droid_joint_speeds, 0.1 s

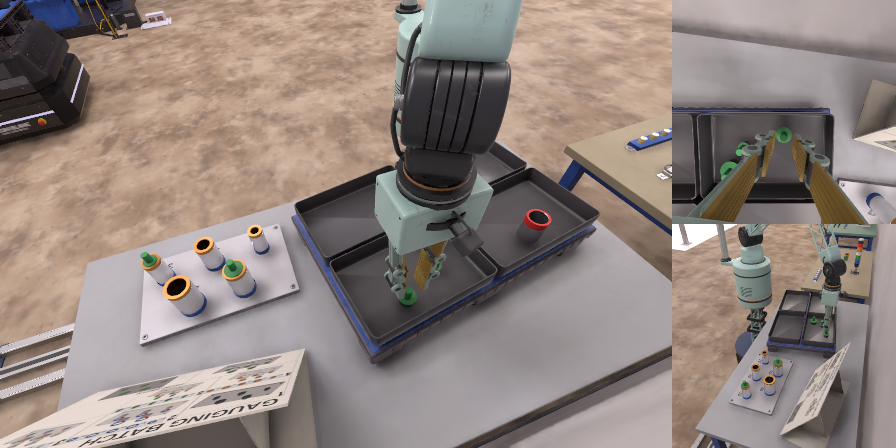R joints 126 50 93 0 36 -35, -463 -684 160, 0 0 -100, -100 0 0, 34. Torso joints 223. Base. Camera -647 -920 666, 16 62 -77, 94 -32 -7

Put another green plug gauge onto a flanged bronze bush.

[0.00, 0.07, -0.05, 0.00, -0.02, 0.00, 0.81, 0.000, 0.000, 0.000, 0.00]
